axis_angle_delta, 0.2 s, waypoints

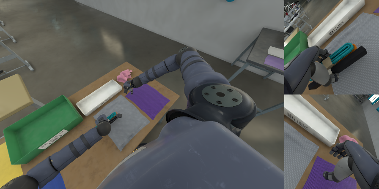R 553 -267 83, 2 0 -100, 99 14 2, 55, tips 14 12 124, 21 82 126, 4 82 125, -13 82 122, -27 85 109. L 440 10 49, 2 0 -100, -100 0 -2, 38, tips 16 -21 124, 21 -74 125, 5 -73 125, -13 -75 122, -28 -73 109. Base. Head -40 56. Camera 105 -46 750, 43 -36 -83, -64 -77 0

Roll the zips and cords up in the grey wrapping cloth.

right position: 0.0 0.0 0.0; gripper: 5.6; thumb: 0.0 0.0 0.0; index: 0.0 0.0 0.0; middle: 0.0 0.0 0.0; ring: 0.0 0.0 0.0; little: 0.0 0.0 0.0
left position: -0.3 -2.9 0.0; rotation: 0.12 0.18 0.98 1.0; gripper: 2.3; thumb: -0.1 -1.3 -0.3; index: 0.0 0.7 -0.1; middle: -0.1 0.5 -0.2; ring: 0.0 0.1 0.0; little: 0.0 0.1 0.0
base: 0.0 0.0 0.0
